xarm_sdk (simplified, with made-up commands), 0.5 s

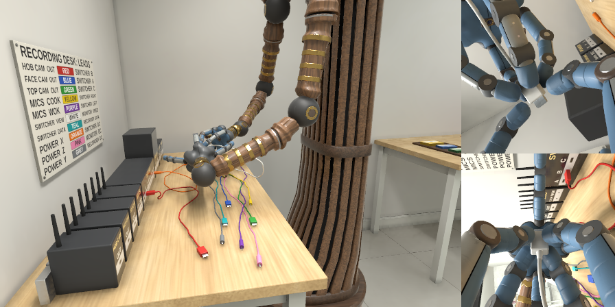R 485 11 168, 70 69 -15, -59 46 -67, 17, tips 0 -19 179, 20 -1 178, 0 18 179, -18 0 178. L 506 20 162, 1 -100 7, -15 -7 -99, 33, tips 0 26 163, 143 0 160, 1 -26 163, -142 0 160. Base. Camera 535 1170 436, -14 -96 -25, -99 15 -3
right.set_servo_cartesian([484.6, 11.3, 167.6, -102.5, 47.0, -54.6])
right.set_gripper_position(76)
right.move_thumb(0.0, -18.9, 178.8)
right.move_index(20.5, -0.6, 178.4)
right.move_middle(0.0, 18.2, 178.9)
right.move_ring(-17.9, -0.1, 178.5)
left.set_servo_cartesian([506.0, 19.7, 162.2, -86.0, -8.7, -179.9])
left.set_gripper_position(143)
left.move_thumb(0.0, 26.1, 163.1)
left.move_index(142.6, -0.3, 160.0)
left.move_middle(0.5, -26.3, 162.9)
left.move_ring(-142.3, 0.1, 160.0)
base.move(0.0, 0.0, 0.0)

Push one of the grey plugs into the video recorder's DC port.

right.set_servo_cartesian([499.1, 19.9, 174.5, -99.0, 45.4, -54.1])
right.set_gripper_position(10)
right.move_thumb(0.0, -15.7, 177.3)
right.move_index(14.3, 1.4, 175.3)
right.move_middle(2.7, 13.0, 176.6)
right.move_ring(-13.7, -2.0, 176.3)
left.set_servo_cartesian([505.2, 59.1, 159.6, -87.1, -9.2, -179.1])
left.set_gripper_position(121)
left.move_thumb(0.0, 23.8, 163.1)
left.move_index(145.5, -0.3, 157.4)
left.move_middle(0.4, -24.1, 162.9)
left.move_ring(-146.5, 0.1, 157.6)
base.move(0.1, 0.0, 0.0)
